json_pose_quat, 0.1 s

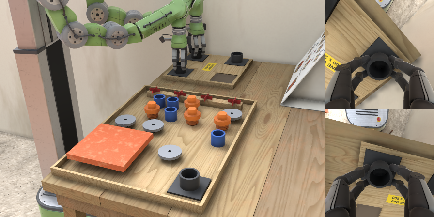R 469 157 855, 0 0 -100, -8 100 0, 42, tips 19 -29 146, 18 29 147, -18 29 146, -18 -29 146. L 506 358 854, 0 0 -100, -54 84 0, 40, tips 19 27 146, 18 -29 147, -18 -30 147, -18 29 147. Base. Camera 847 -1505 1515, -24 86 -46, 97 25 -5
{"right": {"position": [0.469, 0.157, 0.855], "rotation": [0.002, -0.039, 0.999, -0.002], "gripper": 0.042, "thumb": [0.019, -0.029, 0.146], "index": [0.018, 0.029, 0.147], "middle": [-0.018, 0.029, 0.146], "ring": [-0.018, -0.029, 0.146]}, "left": {"position": [0.506, 0.358, 0.854], "rotation": [0.001, 0.279, -0.960, -0.001], "gripper": 0.040, "thumb": [0.019, 0.027, 0.146], "index": [0.018, -0.029, 0.147], "middle": [-0.018, -0.030, 0.147], "ring": [-0.018, 0.029, 0.147]}, "base": [0.000, 0.000, 0.000]}

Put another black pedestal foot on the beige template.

{"right": {"position": [0.469, 0.157, 0.856], "gripper": 0.056, "thumb": [0.019, -0.040, 0.146], "index": [0.018, 0.039, 0.147], "middle": [-0.018, 0.040, 0.146], "ring": [-0.018, -0.040, 0.146]}, "left": {"position": [0.506, 0.359, 0.854], "gripper": 0.054, "thumb": [0.019, 0.038, 0.146], "index": [0.018, -0.039, 0.147], "middle": [-0.018, -0.040, 0.147], "ring": [-0.018, 0.039, 0.147]}}
